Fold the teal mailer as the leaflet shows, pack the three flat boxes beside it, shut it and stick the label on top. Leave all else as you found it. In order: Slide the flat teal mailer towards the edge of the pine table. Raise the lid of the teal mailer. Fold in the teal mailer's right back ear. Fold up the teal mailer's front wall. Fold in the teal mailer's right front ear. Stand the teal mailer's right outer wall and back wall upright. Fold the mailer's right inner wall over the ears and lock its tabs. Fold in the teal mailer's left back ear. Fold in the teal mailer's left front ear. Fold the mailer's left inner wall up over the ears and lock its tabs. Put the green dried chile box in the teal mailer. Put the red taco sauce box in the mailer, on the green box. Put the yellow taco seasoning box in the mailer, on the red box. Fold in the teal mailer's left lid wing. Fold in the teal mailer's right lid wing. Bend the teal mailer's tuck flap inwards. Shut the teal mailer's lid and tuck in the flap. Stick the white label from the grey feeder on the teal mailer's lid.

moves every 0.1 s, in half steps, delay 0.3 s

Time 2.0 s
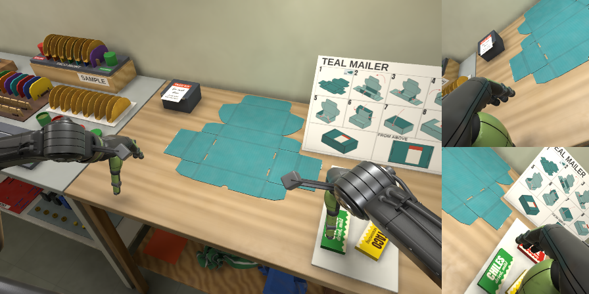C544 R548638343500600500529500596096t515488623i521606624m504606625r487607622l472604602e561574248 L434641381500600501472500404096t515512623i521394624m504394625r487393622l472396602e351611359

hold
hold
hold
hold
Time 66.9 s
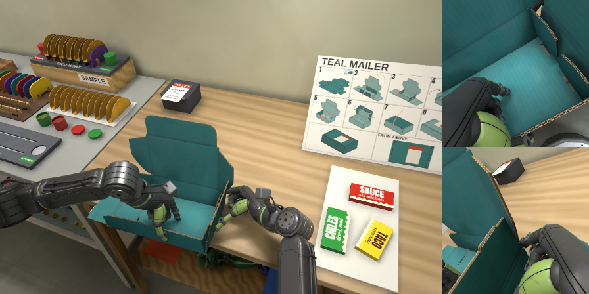C544 R487672370411545505510508599077t515481619i515603625m506544574r490540566l479539559e517660270 L452676357505590457470460413037t522474624i515388621m506456575r490460567l479461560e367640356

R501478507462498502500
R500480509463498501500
R498480508465500502500
R494484503473510504500i501503499
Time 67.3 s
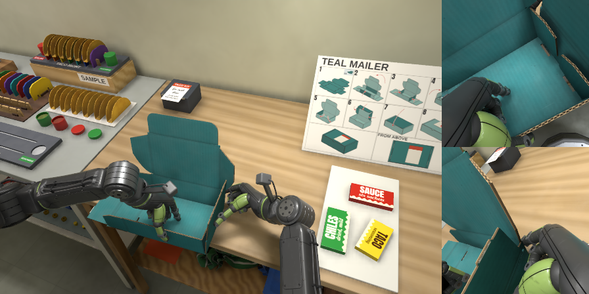C544 R487669370410544495508526596078t515482619i514606623m506544574r490540566l479539559e519655275 L452676357505590457470460413037t522474624i515388621m506456575r490460567l479461560e367640356

R489492499481522506500i502503499
R487496495490530506500t501501500
R485496494495534504500
R481500492503534499500
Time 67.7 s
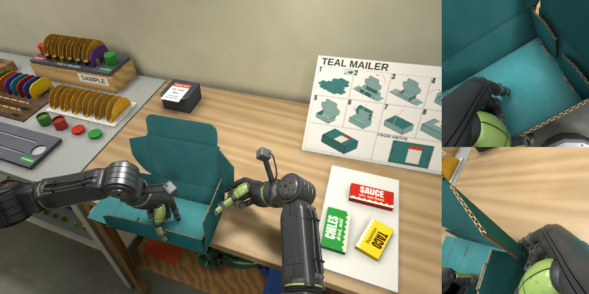C544 R487665371409539487509549587077t515482620i514605624m506544574r490540566l479539559e521649281 L452676357505590457470460413037t522474624i515388621m506456575r490460567l479461560e367640356

R478502490508534493500
R476504489514530487500e505516448
R476506489514528483500e501516455
R478508490514524478500i499500500 Le501502498
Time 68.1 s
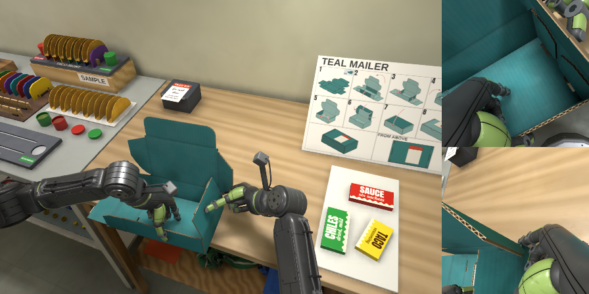C544 R484665371407537507527553580077t515483620i516606624m506544574r490540566l479539559e522653273 L452676357505590457470460413037t522474624i515388621m506456575r490460567l479461560e367640356

R480510491515520472500t498500500
R483514493516516470500i499499500
R488518493517512468500i499497501
R493518496513510468500t497499500
